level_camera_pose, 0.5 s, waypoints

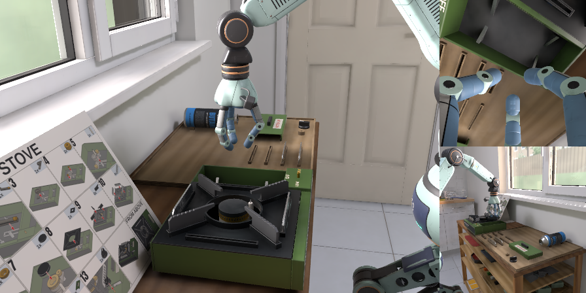R 29 354 925, 1 100 -1, -97 1 24, 32, tips 0 -24 147, 20 12 146, -21 12 147. Base. Camera 497, -1 37 93, 100 3 0
R507589481501600499403501524032t500500500i500500500m500500500 B500500500

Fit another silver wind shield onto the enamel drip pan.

R533592521500600500403500523032
